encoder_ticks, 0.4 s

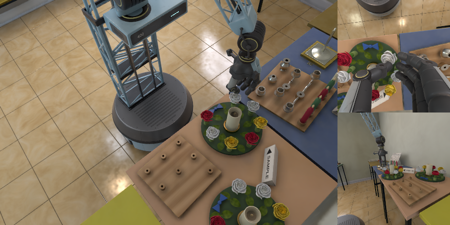R joints 5 34 20 116 -22 32 -50, 636 106 931, 2 0 -100, 18 98 0, 8, tips 0 -15 174, 30 17 177, 0 15 177, -30 16 177. Torso joints 543. Camera 999 -500 1825, -45 29 -84, 65 76 -9
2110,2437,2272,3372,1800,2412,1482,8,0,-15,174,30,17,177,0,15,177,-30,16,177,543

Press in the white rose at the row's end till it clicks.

2111,2449,2272,3367,1799,2411,1478,16,0,-21,177,30,19,178,0,18,179,-30,18,178,543
